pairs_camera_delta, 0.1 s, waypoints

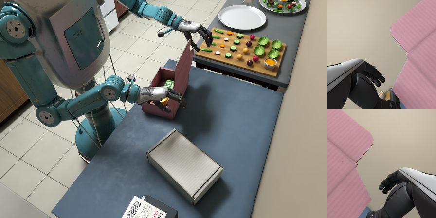R 41 -6 777, 67 53 52, 71 -27 -65, 56, tips 16 12 125, 21 83 126, 4 82 126. L 174 -278 986, 57 74 36, -65 14 75, 47, tips 15 -16 125, 21 -77 125, 4 -78 126. Base. Camera 790, -5 -62 -78

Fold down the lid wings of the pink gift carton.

R: position x=+9 y=-4 z=+3 rotation rx=-0.3 ry=-0.6 rz=-0.2 grip=-8 thumb thumb_x=-1 thumb_y=+3 thumb_z=+0 index index_x=+0 index_y=-4 index_z=+0 middle middle_x=+0 middle_y=-5 middle_z=+0 | L: position x=+3 y=+7 z=-6 rotation rx=+0.2 ry=-0.8 rz=+0.3 grip=-1 index index_x=+0 index_y=+0 index_z=+1 middle middle_x=+0 middle_y=+0 middle_z=+0 | base forward=+0 left=+0 turn_left=+0.0
